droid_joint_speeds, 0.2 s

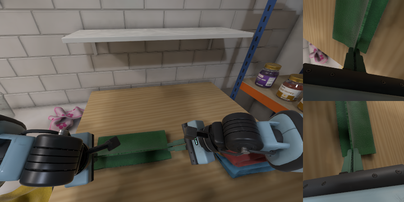R joints 104 59 -78 130 -114 48 -28, 486 -121 887, 42 59 -69, 83 4 55, 2. L joints 137 35 -109 130 59 -79 12, 487 129 884, 55 2 -83, -83 -3 -55, 3. Torso joints 340. Base. Head -9 34. Camera 223 -13 1259, 82 -12 -56, -15 -99 0

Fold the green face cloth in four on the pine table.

[-0.20, 0.06, -0.06, 0.11, -0.40, -0.11, 0.12, 1.00, -0.07, -0.07, -0.20, 0.11, -0.34, -0.01, 0.27, 0.96, 0.002, 0.000, 0.000, 0.00, 0.00, 0.00]
